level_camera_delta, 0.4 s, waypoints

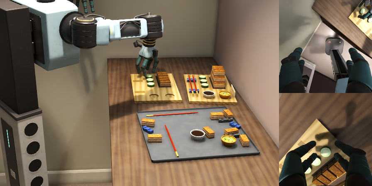R 45 741 1830, -7 100 6, 65 0 76, 45, tips 19 -31 131, 19 31 131, -19 31 131, -19 -31 131. L -265 454 1901, 0 100 0, 65 0 -76, 112, tips 19 66 131, 19 -66 131, -19 -66 131, -19 66 131. Base. Camera 789, 1 43 90, 100 -2 0

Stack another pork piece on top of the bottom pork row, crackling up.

R533453430499484498514t500493500i500507500m500507500r500493500 L500500499500500500500 B500500500
